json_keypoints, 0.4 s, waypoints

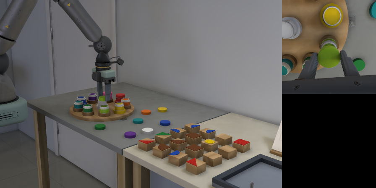R 396 -263 99, 0 0 -100, 0 -100 0, 43. Camera -478 -1511 522, 63 73 -26, 75 -66 0
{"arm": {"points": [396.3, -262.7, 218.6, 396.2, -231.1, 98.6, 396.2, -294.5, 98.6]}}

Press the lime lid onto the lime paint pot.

{"arm": {"points": [396.3, -262.9, 188.5, 396.2, -236.9, 68.4, 396.1, -289.0, 68.5]}}
